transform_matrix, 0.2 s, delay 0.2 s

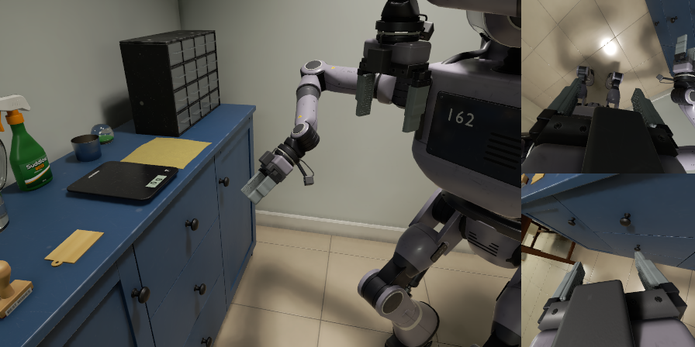R 507 -339 752, 79 -3 -61, -28 -90 -32, 94. L 402 -33 1024, 0 0 -100, 0 -100 0, 94. Camera 885 365 1210, -45 -77 -45, -86 51 -2
right matrix: 0.538 -0.284 0.794 0.507 -0.429 -0.903 -0.033 -0.339 0.726 -0.323 -0.608 0.752; gripper: 0.094
left matrix: 1.000 -0.001 0.000 0.402 -0.001 -1.000 0.000 -0.033 0.000 0.000 -1.000 1.024; gripper: 0.094

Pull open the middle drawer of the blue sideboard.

right matrix: 0.459 -0.531 0.712 0.487 -0.631 -0.759 -0.159 -0.354 0.625 -0.377 -0.683 0.733
left matrix: 1.000 0.000 0.000 0.402 0.000 -1.000 -0.001 -0.033 0.000 0.001 -1.000 1.025
